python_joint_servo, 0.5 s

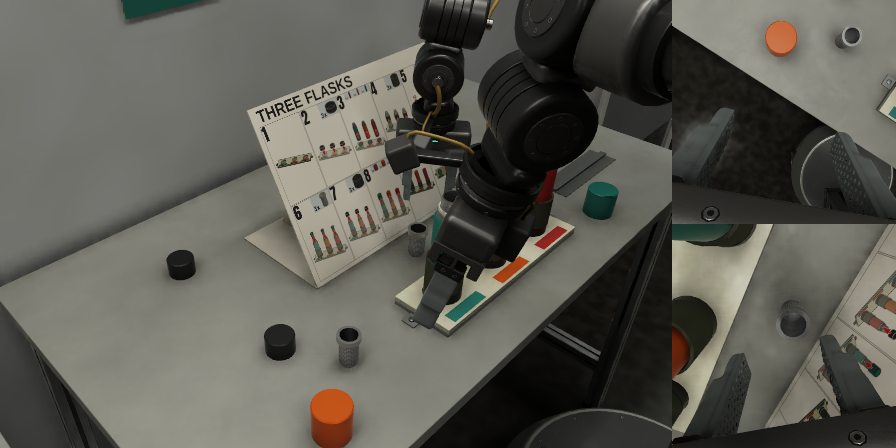R joints 101 0 -115 94 -65 10 -93, 488 -22 127, 0 0 -100, 99 12 0, 54. L joints 132 62 -121 132 -73 5 -35, 442 376 272, 26 -6 -96, -21 -98 0, 74. Torso joints 759. Base. Camera 434 860 687, 19 -79 -58, -97 -23 0
right.servo_j([1.766, 0.006, -2.004, 1.649, -1.130, 0.167, -1.627])
right.gripper.move(0.054)
left.servo_j([2.297, 1.085, -2.117, 2.296, -1.281, 0.096, -0.609])
left.gripper.move(0.074)
torso.move(0.759)
base.move(0.000, 0.000, 0.000)

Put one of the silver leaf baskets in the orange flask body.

right.servo_j([1.700, -0.013, -2.049, 1.576, -1.094, 0.125, -1.680])
left.servo_j([2.295, 1.084, -2.117, 2.294, -1.280, 0.096, -0.610])
